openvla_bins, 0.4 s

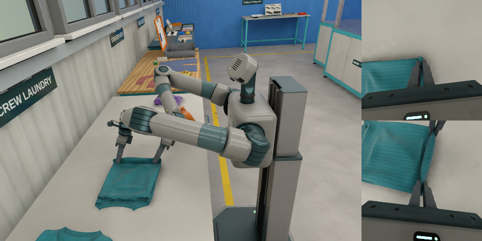R -135 210 1357, -44 82 36, 1 -39 92, 8. L -337 214 1380, -28 88 38, 2 -39 92, 8. Base. Camera 1632, -6 -89 -46

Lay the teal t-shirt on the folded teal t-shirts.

125 98 110 133 129 128 9 125 97 111 135 130 129 9 128 128 128
